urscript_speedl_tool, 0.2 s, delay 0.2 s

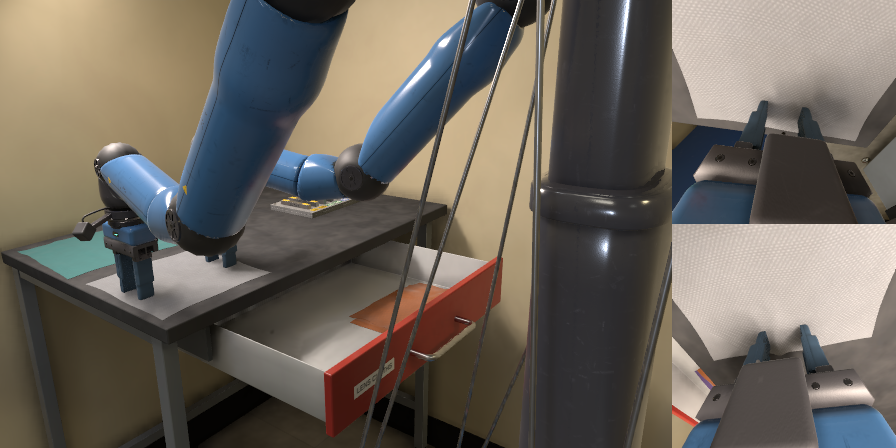R -246 397 1088, 0 100 0, -77 0 64, 45. L -368 397 942, 0 100 0, 77 0 -64, 45. Base. Camera 1210, -1 29 96, 100 3 0

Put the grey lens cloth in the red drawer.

speedl(in_tool([0.000, 0.000, 0.000, 0.00, 0.00, 0.00]), a=5) # right
rq_move(161) # right
speedl(in_tool([-0.001, 0.002, 0.001, 0.00, 0.00, 0.00]), a=5) # left
rq_move(162) # left
set_base([0.000, 0.000, 0.00])
